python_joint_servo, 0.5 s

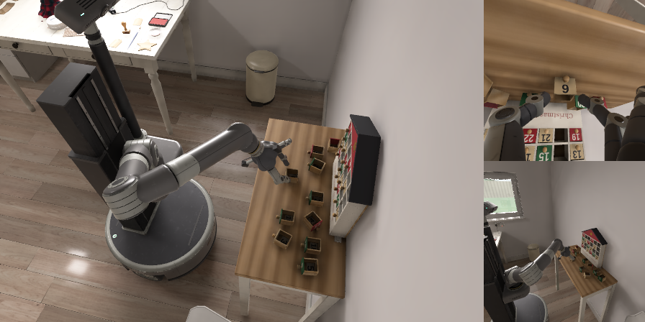R joints 69 57 105 123 -103 65 -51, 627 71 55, 62 17 -77, -21 98 4, 51, tips 0 -38 176, 30 124 157, 0 36 178, -30 122 159. Torso joints 463. Base. Camera 627 -616 1050, -14 56 -81, 97 24 -1
arm.servo_j([1.205, 0.998, 1.833, 2.144, -1.802, 1.135, -0.897])
arm.gripper.move(0.051)
arm.move_thumb(0.000, -0.038, 0.176)
arm.move_index(0.030, 0.124, 0.157)
arm.move_middle(0.000, 0.036, 0.178)
arm.move_ring(-0.030, 0.122, 0.159)
torso.move(0.463)
base.move(0.000, 0.000, 0.000)

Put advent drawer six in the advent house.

arm.servo_j([1.199, 1.006, 1.803, 2.164, -1.832, 1.110, -0.863])
arm.gripper.move(0.036)
arm.move_thumb(0.000, -0.032, 0.176)
arm.move_middle(0.000, 0.029, 0.178)
arm.move_ring(-0.030, 0.124, 0.157)
